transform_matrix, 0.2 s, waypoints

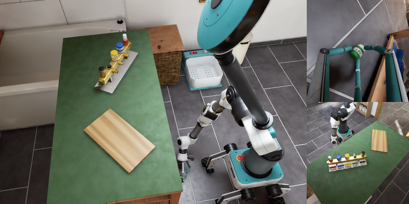R 431 -102 25, 13 71 -70, 91 19 36, 46, tips 0 -29 199, 26 15 200, -26 15 200. Base. Camera 717 485 1891, -8 -58 -81, -99 15 -1
matrix: -0.384 0.915 0.128 0.431 0.683 0.188 0.706 -0.102 0.621 0.358 -0.697 0.025; gripper: 0.046; thumb: 0.000 -0.029 0.199; index: 0.026 0.015 0.200; middle: -0.026 0.015 0.200
base: 0.000 0.000 0.000

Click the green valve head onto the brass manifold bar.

matrix: -0.384 0.915 0.128 0.431 0.683 0.188 0.705 -0.102 0.621 0.358 -0.697 0.025; gripper: 0.038; thumb: 0.000 -0.024 0.199; index: 0.022 0.012 0.200; middle: -0.021 0.012 0.200
